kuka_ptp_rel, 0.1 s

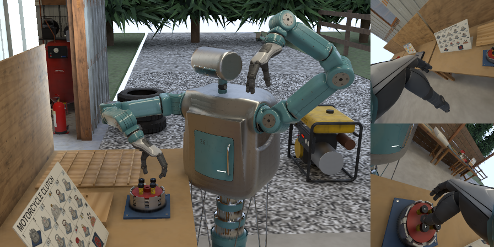R joints 92 40 -79 106 110 -67 -38, 429 -72 133, -1 2 -100, -18 98 2, 59, tips 15 13 124, 23 89 125, 6 85 125. L joints 22 130 42 101 -52 93 -145, 325 306 496, 0 0 -100, -100 0 0, 96, tips 15 12 123, 21 -106 124, 4 -106 125. Torso joints 274. Base. Camera 1563 1000 776, -75 -60 -28, -63 78 0

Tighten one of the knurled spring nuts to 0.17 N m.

R: PTP_REL {A1 -0.34, A2 -0.57, A3 0.44, A4 -1.14, A5 1.08, A6 -1.30, A7 -2.87}
R: GRIP(37.0)
R: SET_thumb({thumb_x 0.0, thumb_y 1.8, thumb_z 0.1})
R: SET_index({index_x 0.0, index_y -3.0, index_z 0.0})
R: SET_middle({middle_x 0.0, middle_y -3.8, middle_z 0.0})
